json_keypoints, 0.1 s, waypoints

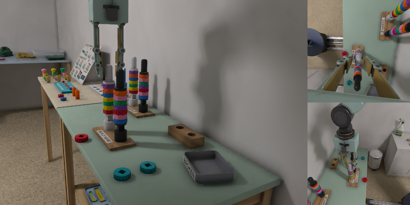R 865 -34 237, 0 0 -100, 99 -10 0, 50. Camera 559 -885 377, 48 83 -27, 87 -49 3
{"arm": {"points": [864.7, -33.3, 357.0, 829.9, -29.9, 237.1, 899.3, -37.2, 237.0]}}

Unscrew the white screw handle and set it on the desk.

{"arm": {"points": [864.7, -33.1, 357.2, 849.5, -31.8, 237.2, 879.2, -34.7, 237.2]}}
